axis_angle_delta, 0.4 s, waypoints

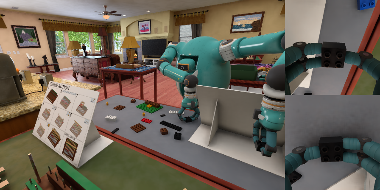R 335 221 7, 0 0 -100, -93 37 0, 26, tips 0 -23 129, 12 20 130, -12 20 130. L 422 594 106, 0 -1 -100, 85 53 -1, 26, tips 0 23 129, 12 -20 130, -12 -21 130. Base. Camera 938 722 436, -48 -81 -33, -85 52 -4

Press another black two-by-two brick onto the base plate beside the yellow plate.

right position: 0.1 -0.1 1.0; rotation: 0.00 -0.01 -1.00 3.0; gripper: 1.1; thumb: 0.0 0.9 -0.4; index: 0.0 -0.8 -0.3; middle: 0.0 -0.8 -0.3
left position: 0.1 -0.1 0.0; gripper: 1.1; thumb: 0.0 -0.9 -0.4; index: 0.0 0.8 -0.3; middle: 0.0 0.8 -0.3
base: 0.0 0.0 0.0
